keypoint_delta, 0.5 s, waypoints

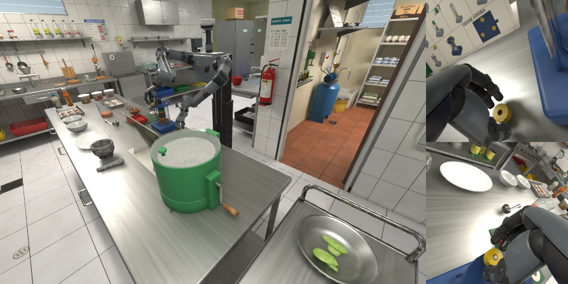R -468 419 1294, 1 100 0, -100 1 10, 34, tips 17 21 124, 26 72 124, 6 72 124, -13 40 61. L -277 632 1273, 0 100 0, 34 -1 94, 36, tips 17 -21 123, 26 -75 125, 6 -72 124, -13 -42 59. Base. Camera 656, -2 51 86, 100 3 0

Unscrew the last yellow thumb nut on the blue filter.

R477502485500501487498500517t500499500i501501500m500501500r500500505 L517417459507501506492500496t500504500i500498500m500496501r500502507 B500500500
